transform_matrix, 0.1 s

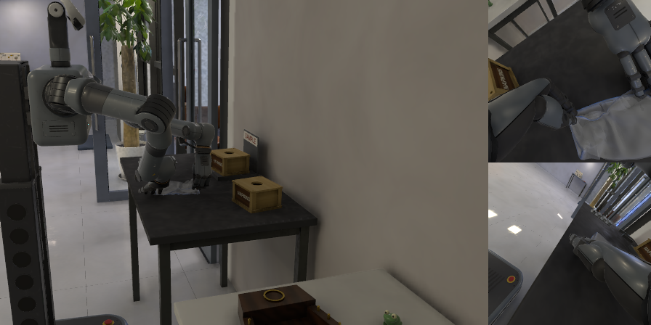R 339 6 808, -8 5 -100, -4 100 5, 28, tips 58 103 74, 33 143 96, 6 153 101, -22 144 97. L 517 86 856, -16 41 -90, -9 90 42, 0, tips 16 -39 125, 24 -51 125, 6 -49 126, -13 -48 121. Base. Camera 241 -1732 1460, 25 93 -26, 97 -25 2
right matrix: -0.996 -0.041 -0.081 0.339 -0.045 0.998 0.046 0.006 0.079 0.049 -0.996 0.808; gripper: 0.028; thumb: 0.058 0.103 0.074; index: 0.033 0.143 0.096; middle: 0.006 0.153 0.101; ring: -0.022 0.144 0.097
left matrix: -0.983 -0.093 -0.161 0.517 -0.151 0.901 0.406 0.086 0.108 0.423 -0.900 0.856; gripper: 0.000; thumb: 0.016 -0.039 0.125; index: 0.024 -0.051 0.125; middle: 0.006 -0.049 0.126; ring: -0.013 -0.048 0.121
base: 0.000 0.000 0.000

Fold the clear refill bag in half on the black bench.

right matrix: -0.996 -0.040 -0.082 0.338 -0.043 0.999 0.031 0.006 0.080 0.034 -0.996 0.805; gripper: 0.026; index: 0.033 0.143 0.097; middle: 0.006 0.148 0.106
left matrix: -0.974 -0.112 -0.197 0.518 -0.192 0.869 0.456 0.085 0.120 0.482 -0.868 0.851; thumb: 0.018 -0.055 0.119; index: 0.023 -0.043 0.122; middle: 0.006 -0.044 0.123; ring: -0.012 -0.048 0.121
